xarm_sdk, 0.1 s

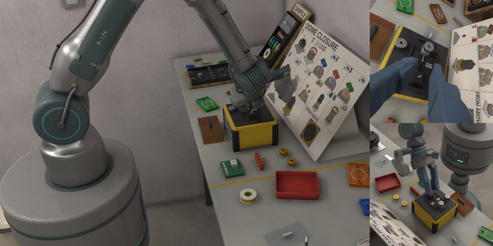R 567 78 139, 34 61 -72, 94 -22 26, 23. Camera 41 -938 806, 24 81 -53, 93 -35 -10
arm.set_servo_cartesian([566.8, 77.6, 139.3, 160.3, -40.6, 89.9])
arm.set_gripper_position(219)

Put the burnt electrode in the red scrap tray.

arm.set_servo_cartesian([565.9, 78.8, 131.2, 160.3, -40.6, 89.9])
arm.set_gripper_position(172)
